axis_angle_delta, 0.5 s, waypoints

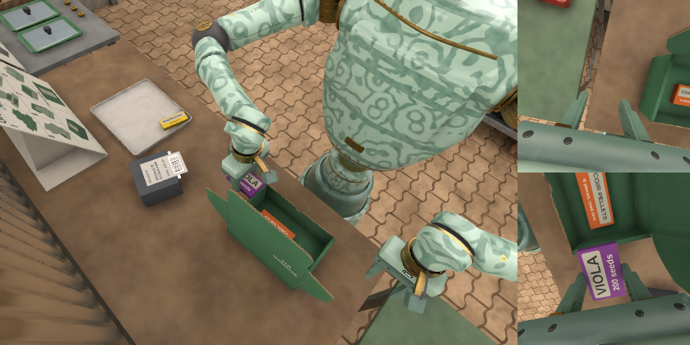R 443 -141 143, -1 -1 -100, 100 3 -1, 54. L 423 247 153, 17 1 -99, 0 -100 -1, 50. Base. Camera 712 98 773, -42 -31 -85, -68 73 7

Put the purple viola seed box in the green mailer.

right position: 0.7 10.9 -3.7; rotation: 0.95 -0.25 0.18 0.4; gripper: 5.2
left position: 0.0 0.0 0.0; rotation: -0.98 -0.14 -0.15 0.1
base: 0.0 0.0 0.0
